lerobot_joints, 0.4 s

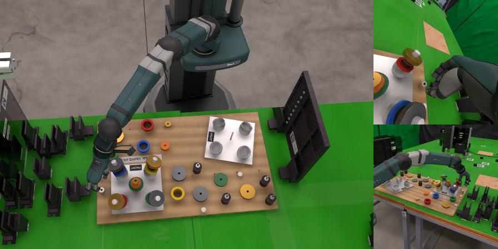R joints 44 54 46 42 0, 624 -521 98, 0 0 -100, 72 -69 0, 32, tips 15 23 124, 21 70 126, 4 70 125. Torso joints 486. Base. Camera 1157 -405 1448, -46 15 -88, 22 97 6
{"j1.pos": 43.8, "j2.pos": 54.5, "j3.pos": 46.4, "j4.pos": 41.9, "j5.pos": -0.3, "grip.pos": 33, "thumb_x.pos": 15.1, "thumb_y.pos": 23.5, "thumb_z.pos": 124.2, "index_x.pos": 21.1, "index_y.pos": 69.8, "index_z.pos": 125.6, "middle_x.pos": 4.2, "middle_y.pos": 70.4, "middle_z.pos": 125.4, "t1.pos": 486.3, "forward.pos": 0.0, "left.pos": 0.0, "turn_left.pos": 0.0}

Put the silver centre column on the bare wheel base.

{"j1.pos": 43.3, "j2.pos": 58.2, "j3.pos": 44.8, "j4.pos": 39.4, "j5.pos": 0.0, "grip.pos": 33, "thumb_x.pos": 15.2, "thumb_y.pos": 23.6, "thumb_z.pos": 124.4, "index_x.pos": 21.0, "index_y.pos": 70.0, "index_z.pos": 125.6, "middle_x.pos": 4.2, "middle_y.pos": 70.3, "middle_z.pos": 125.4, "t1.pos": 486.3, "forward.pos": 0.0, "left.pos": 0.0, "turn_left.pos": 0.0}
